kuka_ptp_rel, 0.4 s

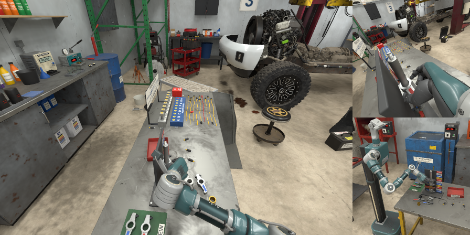R joints 40 20 -64 108 -11 -89 134, 587 31 982, 62 45 -65, 59 -81 0, 27, tips 16 17 125, 15 76 125, 6 43 74, -10 40 66, -22 39 59. Torso joints 767. Base. Camera 142 -2 1509, 84 0 -55, 0 -100 0

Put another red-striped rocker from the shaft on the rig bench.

PTP_REL {A1 0.20, A2 -0.32, A3 0.21, A4 -0.87, A5 0.10, A6 0.55, A7 -0.15}
GRIP(26.5)
